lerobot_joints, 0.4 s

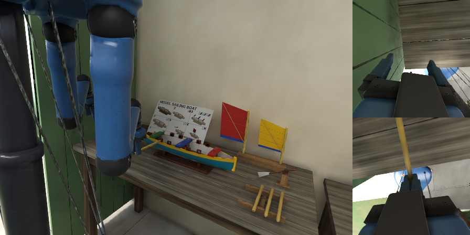R joints -49 -6 119 -6 -105 32, 318 23 114, 17 4 -98, 25 -97 0, 11. L joints 57 0 124 9 -113 -52, 304 501 173, 22 7 -97, 1 -100 -7, 94. Torso joints 764. Base. Camera -177 -715 529, 68 68 -26, 72 -69 7
{"right_j1.pos": -48.9, "right_j2.pos": -6.4, "right_j3.pos": 119.4, "right_j4.pos": -6.0, "right_j5.pos": -104.6, "right_j6.pos": 32.3, "right_grip.pos": 11, "left_j1.pos": 57.2, "left_j2.pos": -0.2, "left_j3.pos": 123.8, "left_j4.pos": 9.3, "left_j5.pos": -112.9, "left_j6.pos": -52.4, "left_grip.pos": 100, "t1.pos": 763.9, "forward.pos": 0.0, "left.pos": 0.0, "turn_left.pos": 0.0}

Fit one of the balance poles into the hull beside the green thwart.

{"right_j1.pos": -45.3, "right_j2.pos": -1.0, "right_j3.pos": 114.0, "right_j4.pos": -5.5, "right_j5.pos": -104.0, "right_j6.pos": 28.9, "right_grip.pos": 0, "left_j1.pos": 57.1, "left_j2.pos": -0.2, "left_j3.pos": 123.7, "left_j4.pos": 9.3, "left_j5.pos": -112.8, "left_j6.pos": -52.3, "left_grip.pos": 100, "t1.pos": 763.9, "forward.pos": 0.1, "left.pos": 0.0, "turn_left.pos": 0.0}
